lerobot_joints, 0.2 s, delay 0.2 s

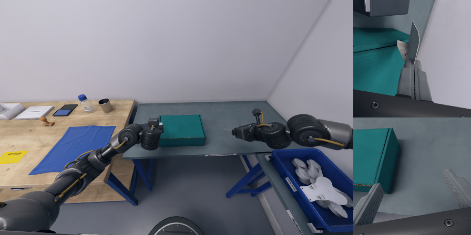R joints 85 63 -99 127 -34 -39 -68, 556 -282 1053, 72 27 -64, 35 -94 0, 90. L joints 40 21 -48 117 -50 -95 16, 590 136 1027, 85 9 -52, 51 8 85, 0. Torso joints 822. Base. Camera 133 2 1523, 72 3 -69, 4 -100 0
{"right_j1.pos": 84.9, "right_j2.pos": 63.3, "right_j3.pos": -99.4, "right_j4.pos": 127.3, "right_j5.pos": -34.0, "right_j6.pos": -39.0, "right_j7.pos": -67.6, "right_grip.pos": 82, "left_j1.pos": 39.6, "left_j2.pos": 21.0, "left_j3.pos": -47.9, "left_j4.pos": 117.3, "left_j5.pos": -49.6, "left_j6.pos": -95.2, "left_j7.pos": 15.6, "left_grip.pos": 0, "t1.pos": 822.2, "forward.pos": 0.0, "left.pos": 0.0, "turn_left.pos": 0.0}

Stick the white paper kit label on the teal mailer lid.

{"right_j1.pos": 84.8, "right_j2.pos": 63.3, "right_j3.pos": -99.4, "right_j4.pos": 127.3, "right_j5.pos": -33.9, "right_j6.pos": -38.9, "right_j7.pos": -67.8, "right_grip.pos": 82, "left_j1.pos": 53.7, "left_j2.pos": 11.1, "left_j3.pos": -65.0, "left_j4.pos": 101.9, "left_j5.pos": -49.4, "left_j6.pos": -92.5, "left_j7.pos": 27.8, "left_grip.pos": 0, "t1.pos": 822.2, "forward.pos": 0.0, "left.pos": 0.0, "turn_left.pos": 0.0}
